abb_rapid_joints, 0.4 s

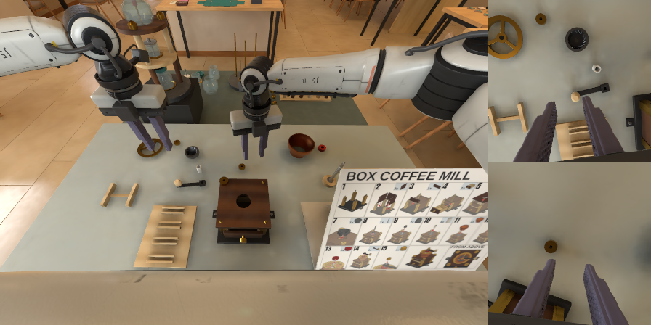R joints 95 12 -107 78 -82 76 -128, 498 -32 92, -1 -1 -100, 22 -98 0, 42. L joints 103 49 -101 103 -82 87 -128, 461 234 178, 0 0 -100, -1 -100 0, 38. Torso joints 399. Base. Head 0 54. Camera 143 0 538, 58 0 -81, 0 -100 0
T_ROB_R: MoveAbsJ [94.6,11.6,-106.8,77.7,-81.7,76.1,-128.1], vmax, fine, tool0;
T_ROB_R: g_MoveTo 41.9;
T_ROB_L: MoveAbsJ [102.9,48.7,-100.7,102.8,-82.0,87.2,-127.5], vmax, fine, tool0;
T_ROB_L: g_MoveTo 38.3;
Set_torso [399.2];
Set_base [0.0,0.0,0.0];
Set_head [-0.1,54.3];

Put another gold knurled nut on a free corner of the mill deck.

T_ROB_R: MoveAbsJ [90.5,4.1,-107.4,69.8,-83.5,74.0,-129.7], vmax, fine, tool0;
Set_base [-0.3,0.0,0.0];
